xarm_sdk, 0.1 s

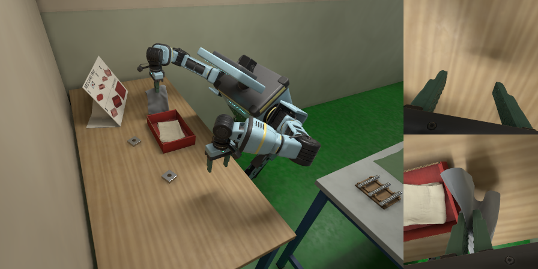R 498 -350 996, 0 -1 -100, -11 -99 1, 8. L 527 293 962, -1 0 -100, 99 -11 -1, 67. Base. Camera 998 805 1688, -46 -63 -63, -83 55 6
right.set_servo_cartesian([497.8, -349.7, 996.1, 179.3, -0.2, -6.5])
right.set_gripper_position(64)
left.set_servo_cartesian([526.8, 293.0, 961.5, -179.7, 0.0, 83.7])
left.set_gripper_position(519)
base.move(0.0, 0.0, 0.0)

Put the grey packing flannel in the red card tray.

right.set_servo_cartesian([499.5, -334.6, 990.3, 178.5, 0.0, -6.5])
right.set_gripper_position(44)
left.set_servo_cartesian([526.9, 292.8, 961.8, -179.7, 0.0, 83.7])
base.move(0.1, 0.0, 0.0)
